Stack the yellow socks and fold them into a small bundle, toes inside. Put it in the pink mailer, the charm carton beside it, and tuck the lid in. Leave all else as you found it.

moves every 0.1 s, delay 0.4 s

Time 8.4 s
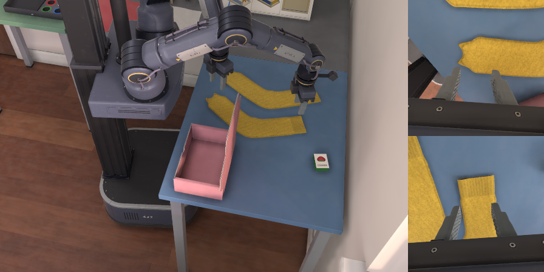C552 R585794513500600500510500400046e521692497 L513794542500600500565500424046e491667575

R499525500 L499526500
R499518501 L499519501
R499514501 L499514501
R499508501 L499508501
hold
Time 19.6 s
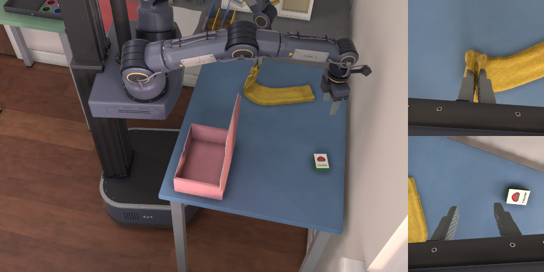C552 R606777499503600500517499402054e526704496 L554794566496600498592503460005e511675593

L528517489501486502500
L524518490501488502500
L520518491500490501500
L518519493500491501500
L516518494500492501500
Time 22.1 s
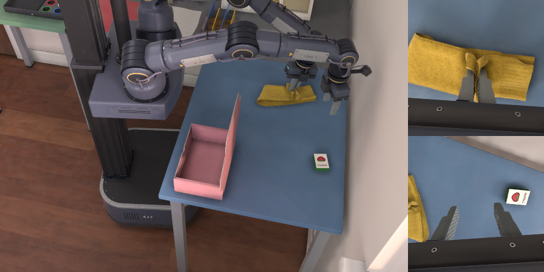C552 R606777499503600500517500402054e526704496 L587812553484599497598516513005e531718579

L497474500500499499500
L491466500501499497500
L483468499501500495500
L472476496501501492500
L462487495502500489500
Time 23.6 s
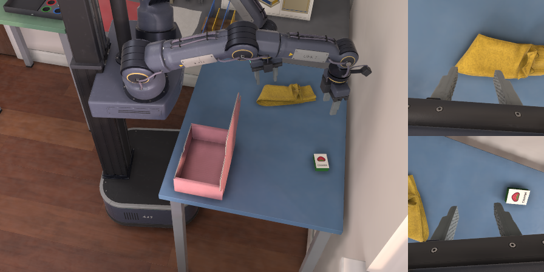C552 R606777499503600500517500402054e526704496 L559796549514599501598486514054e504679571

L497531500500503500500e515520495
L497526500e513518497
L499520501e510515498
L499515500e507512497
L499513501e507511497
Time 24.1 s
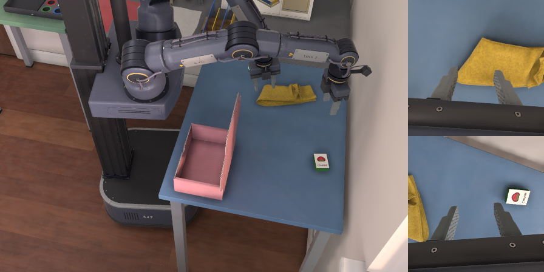C552 R606777499503600500517500402054e526704496 L559807549514599502599486510054e507684568

L500507501e504507498
Le502504499
hold
hold
L499503501500501499460
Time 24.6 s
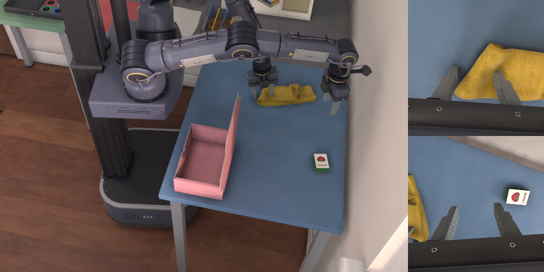C552 R606777499503600500517500402054e526704496 L559816549513599501599487509054e512691566

L499503501500501499460
L499503501500500499460
hold
L499502501
hold
hold
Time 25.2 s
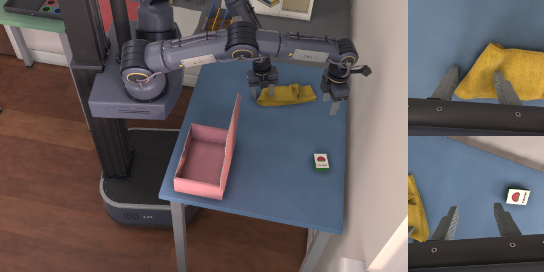C552 R606777499503600500517500402054e526704496 L559816549514599501599486508054e512692566

hold
L499502502500500500490
L497502502500500501490
L497503502500500501492
L497503502500500501492
L499502501500500501490
L499502501500499501490
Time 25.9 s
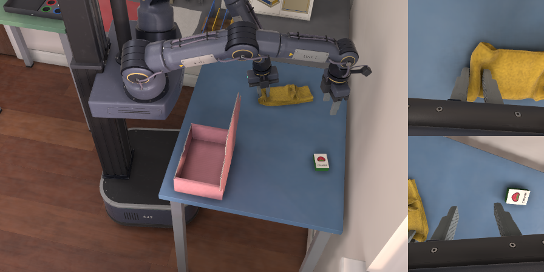C552 R606777499503600500517500402054e526704496 L559816549515599501599485509016e512691566

L497503501501499501490
L497503502501500501495
L498503502500500501493
L499503502500500500490
L497503502500500501495
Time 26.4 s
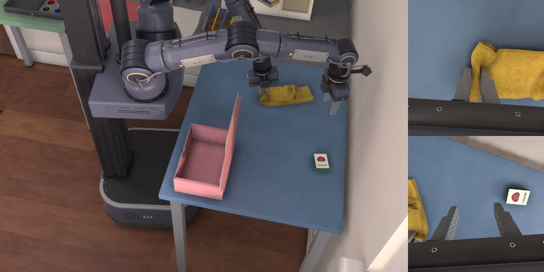C552 R606777499503600500517500402054e526704496 L559816549514599500599486509009e512691566

L498503502500500501495
L499503502500500501495
L498503502500500500495
hold
hold
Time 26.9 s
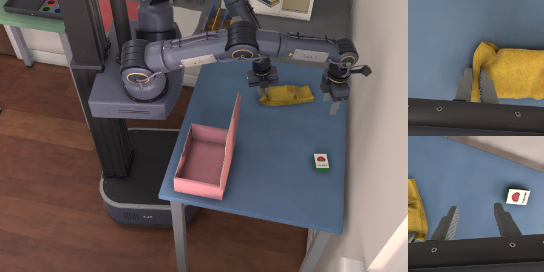C552 R606777499503600500517500402054e526704496 L559816549514599501599486509011e512691566

hold
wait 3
L502491502501500502500
L507479503
L513471503500500502500
L516469503
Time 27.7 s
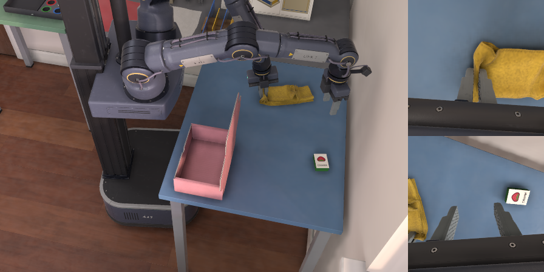C552 R606777499503600500517500402054e526704496 L559816549515599500599485509007e512691566

L522470503499500502500
L528474503500500503500
L533481504500499504500e518511515
L534490504500500504500
L536499505499500504500
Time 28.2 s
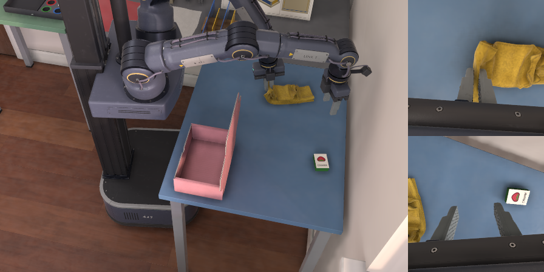C552 R606777499503600500517500402054e526704496 L564805550512599501599488509007e511687570

L532507503499500503500
L527512503500500502500
L523515502500500502500
L518517502499500502500
L514517502
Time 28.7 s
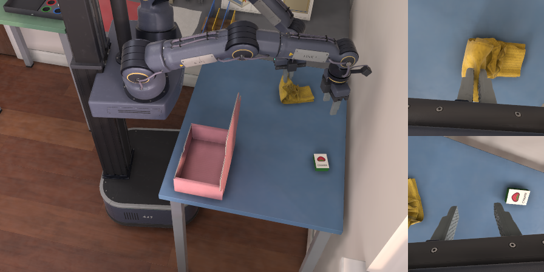C552 R606777499503600500517500402054e526704496 L581798551505600500599495509007e520693577

L511517502500500501500
L508515501
L505510502
L501503501
hold
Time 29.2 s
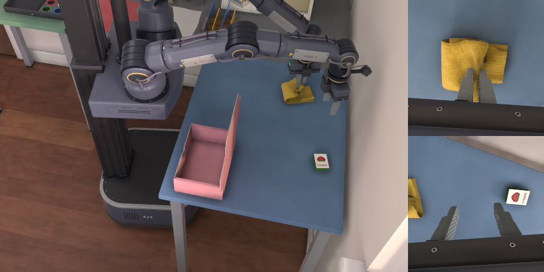C552 R606777499503600500517500402054e526704496 L594806552501600500600499509007e528710578

hold
hold
hold
hold
L499499501500501500533
hold
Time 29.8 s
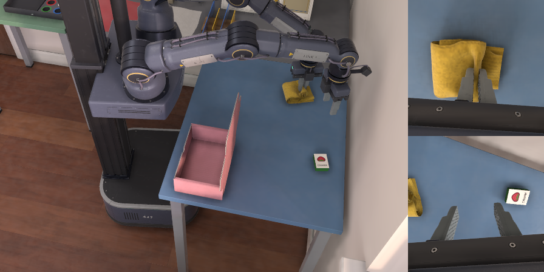C552 R606777499503600500517500402054e526704496 L596810552500600500600500509007e530717578

hold
L498498501
L497488500500499500500
L496475500
L495467500
L494466500
L495469500
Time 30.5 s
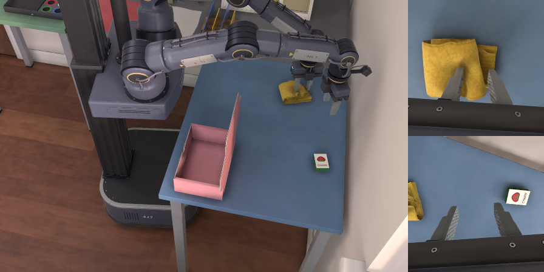C552 R606777499503600500517500402054e526704496 L596810552499600500600500508040e530716578

L496474500
L497486501
L498495501
hold
hold
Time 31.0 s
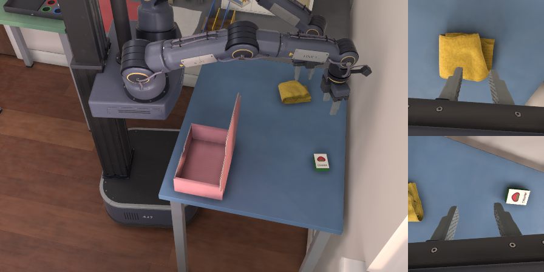C552 R606777499503600500517500402054e526704496 L594794552500600500600500509040e527705579

hold
hold
hold
L499498501
hold
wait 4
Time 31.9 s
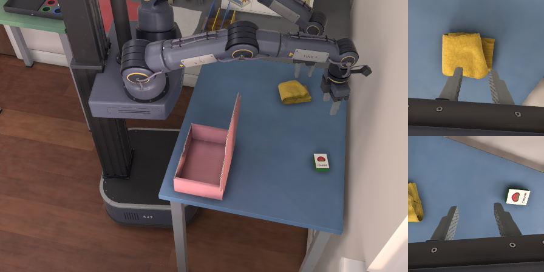C552 R606777499503600500517500402054e526704496 L594791552500600500600500509040e526703579

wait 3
R493504518500501500540 L493497511500508500490
R487509537500502500540e498491509 L487495522500517500500
R481513552500502501540 L483493530499522499500
R480515558500502501540 L481492533499525500500
R479518563500503501534 L479491537500527500500
R479519561500503501500 L479491537500528500500
R479521560500503501500 L479491537500529500500
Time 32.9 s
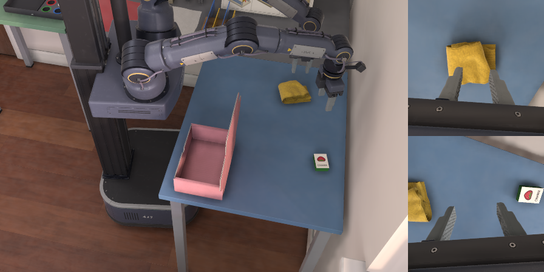C552 R603780508503600500515500401069e526701498 L591790558500600500600500493037e525698582

R481522556500502501500 L480491536500528500500
R484522546500502501500 L479491537501528500500
R488519533 L479491537501528500500
R493511517 L479491536500529501500
R497503505 L479491536500529501500
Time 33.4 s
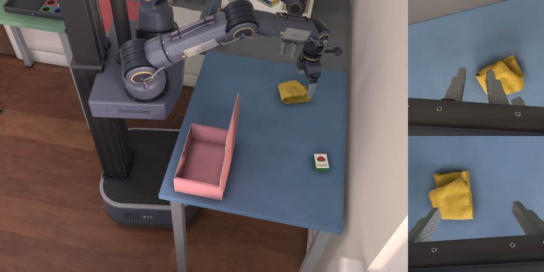C552 R592790541501600500510500401110e525699513 L580786577500600499584499445030e520683597

L479491537500529500500
L479491536500528500500
L480491534500527500500
L481492532501525500500
L484493527501522500500
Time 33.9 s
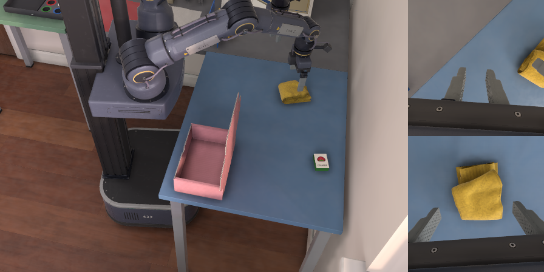C552 R588797553500600499509499400110e526703522 L570781597500600500544500410030e512674615

L487494521500517500500
L492497513500510500500
hold
L499499499
hold
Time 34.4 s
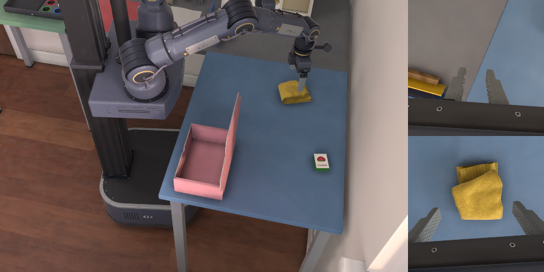C552 R588797553500600500509500400110e526703522 L560777614500600500501500400030e503668629

hold
hold
R499499499 L500499499
R499499498 L500499498
hold
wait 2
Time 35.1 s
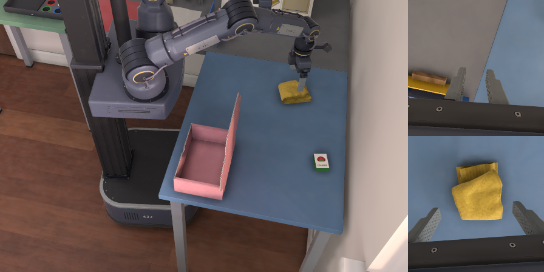C552 R588797553500600500509500400110e526703522 L559777616500600500495500400030e501668631

R497515499500499500500
R496531498500498500500
R497539497500498500500
R499535498
R499528500
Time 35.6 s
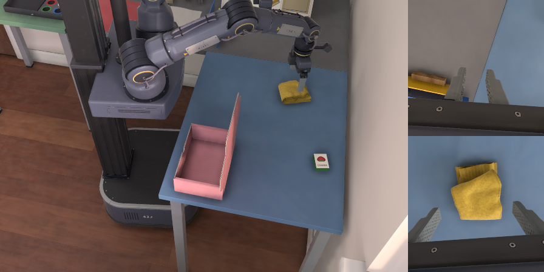C552 R589797553500600500509500400110e526702521 L559777616500600500495500400030e501668631

R499520500
R499509499
R499503499
hold
hold
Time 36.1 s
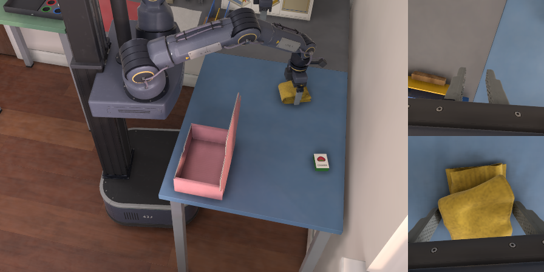C552 R588816552500600499511500401110e529713523 L559777616500600500495500400030e501668631

R499500499500500500460
R499500499500501500460
R499500499500500500460
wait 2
R498500500500500500460
R498500501500500500490
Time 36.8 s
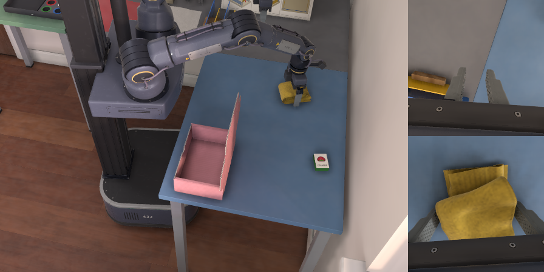C552 R588817552500600500511500401110e529714523 L559777616500600500495500400030e501668631

R499500500500500500490
R499500499500500500490
R499500499500500500490
R500500499500500500490
R500500499500500500490
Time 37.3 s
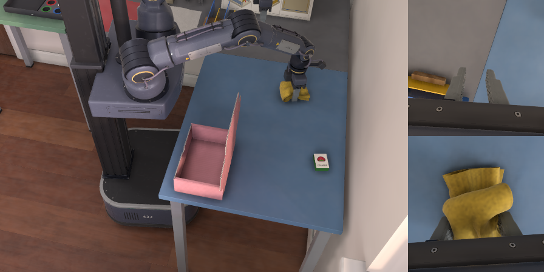C552 R588817552500600500511500401055e529714523 L559777616500600500495500400030e501668631

R499500499500500500490
R499500499500500500490
R499500500500500500490
R499500500500500500490
R499500500500500500490
